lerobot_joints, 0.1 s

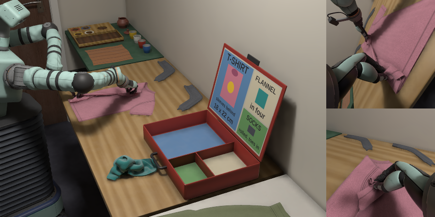R joints 85 87 -81 104 77 -37 101, 624 -294 813, 13 56 -82, 91 -40 -13, 0, tips 11 29 105, 18 40 105, 3 42 106. L joints 123 5 -90 101 -149 105 -117, 384 -162 810, 7 25 -97, -91 42 4, 0, tips 12 -30 105, 18 -42 106, 4 -43 106. Torso joints 121. Base. Camera -410 -2005 1882, 51 69 -51, 80 -60 -2
{"right_j1.pos": 85.0, "right_j2.pos": 86.9, "right_j3.pos": -81.0, "right_j4.pos": 104.3, "right_j5.pos": 77.0, "right_j6.pos": -37.0, "right_j7.pos": 101.0, "right_grip.pos": 0, "right_thumb_x.pos": 10.9, "right_thumb_y.pos": 29.5, "right_thumb_z.pos": 104.9, "right_index_x.pos": 17.9, "right_index_y.pos": 40.3, "right_index_z.pos": 104.9, "right_middle_x.pos": 2.7, "right_middle_y.pos": 42.4, "right_middle_z.pos": 105.7, "left_j1.pos": 123.4, "left_j2.pos": 5.0, "left_j3.pos": -89.8, "left_j4.pos": 100.7, "left_j5.pos": -149.4, "left_j6.pos": 105.3, "left_j7.pos": -116.8, "left_grip.pos": 0, "left_thumb_x.pos": 12.2, "left_thumb_y.pos": -30.3, "left_thumb_z.pos": 105.3, "left_index_x.pos": 17.9, "left_index_y.pos": -42.4, "left_index_z.pos": 105.6, "left_middle_x.pos": 3.7, "left_middle_y.pos": -42.9, "left_middle_z.pos": 106.3, "t1.pos": 120.7, "forward.pos": 0.0, "left.pos": 0.0, "turn_left.pos": 0.0}

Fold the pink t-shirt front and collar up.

{"right_j1.pos": 85.9, "right_j2.pos": 86.9, "right_j3.pos": -80.7, "right_j4.pos": 104.7, "right_j5.pos": 77.9, "right_j6.pos": -38.3, "right_j7.pos": 101.3, "right_grip.pos": 0, "right_thumb_x.pos": 18.9, "right_thumb_y.pos": 70.5, "right_thumb_z.pos": 80.0, "right_index_x.pos": 14.3, "right_index_y.pos": 15.3, "right_index_z.pos": 89.2, "right_middle_x.pos": 4.9, "right_middle_y.pos": 28.1, "right_middle_z.pos": 97.1, "left_j1.pos": 124.1, "left_j2.pos": 5.4, "left_j3.pos": -89.9, "left_j4.pos": 101.0, "left_j5.pos": -148.4, "left_j6.pos": 104.7, "left_j7.pos": -116.4, "left_grip.pos": 0, "left_thumb_x.pos": 18.3, "left_thumb_y.pos": -71.6, "left_thumb_z.pos": 79.5, "left_index_x.pos": 14.3, "left_index_y.pos": -14.7, "left_index_z.pos": 88.7, "left_middle_x.pos": 4.5, "left_middle_y.pos": -26.9, "left_middle_z.pos": 96.8, "t1.pos": 120.5, "forward.pos": 0.0, "left.pos": 0.0, "turn_left.pos": 0.0}
